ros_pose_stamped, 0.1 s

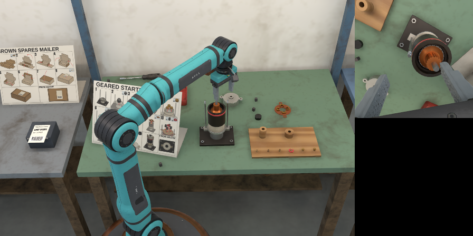R 286 -481 253, 0 0 -100, -34 94 0, 76. Base. Camera -961 81 1391, 71 -20 -68, -33 -94 -7
pose: {position: {x: 0.2864, y: -0.4809, z: 0.2534}, orientation: {x: 0.175, y: -0.985, z: 0.001, w: 0.000}}
gripper: {position: 0.0763}
base: {forward: 0.0000, left: 0.0000, turn_left: 0.000}

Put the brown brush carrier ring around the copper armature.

pose: {position: {x: 0.2948, y: -0.5511, z: 0.2528}, orientation: {x: 0.106, y: -0.994, z: 0.000, w: 0.001}}
base: {forward: 0.0001, left: 0.0001, turn_left: 0.000}
